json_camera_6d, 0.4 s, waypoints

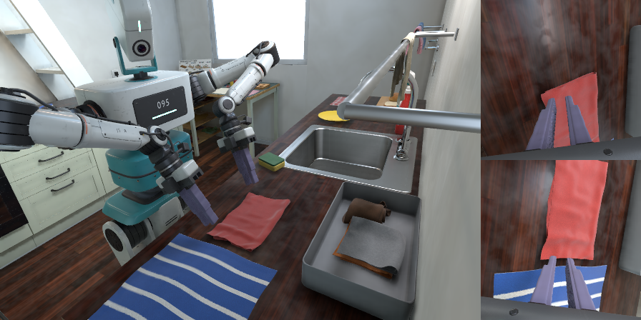R -84 161 756, 54 81 22, 71 -29 -65, 18. L 37 68 931, 35 93 5, 73 -25 -64, 18. Base. Camera 1444, -6 -90 -44
{"right": {"position": [-0.084, 0.161, 0.756], "rotation": [0.460, -0.505, 0.730, 0.705, -0.291, -0.646], "gripper": 0.018}, "left": {"position": [0.037, 0.068, 0.931], "rotation": [0.582, -0.259, 0.771, 0.732, -0.246, -0.636], "gripper": 0.018}, "base": [0.000, 0.000, 0.000]}

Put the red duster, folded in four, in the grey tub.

{"right": {"position": [-0.090, 0.149, 0.746], "rotation": [0.432, -0.543, 0.719, 0.708, -0.289, -0.644], "gripper": 0.018}, "left": {"position": [0.035, 0.057, 0.913], "rotation": [0.573, -0.277, 0.772, 0.748, -0.208, -0.630], "gripper": 0.018}, "base": [0.000, 0.000, 0.000]}
